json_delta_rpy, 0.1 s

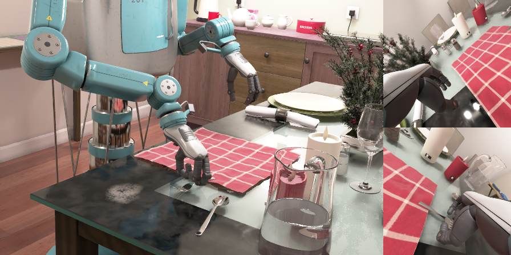R 457 -209 8, 0 0 -100, 96 -27 0, 14, tips 17 26 106, 17 68 108, 6 44 74. L 341 197 118, 0 0 -100, -100 -1 0, 38, tips 15 -21 124, 21 -73 125, 4 -73 125. Base. Camera 1064 -1104 490, -54 79 -30, 81 58 6

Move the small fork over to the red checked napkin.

{"right": {"position": {"x": -0.4, "y": -0.5, "z": -2.5}}}
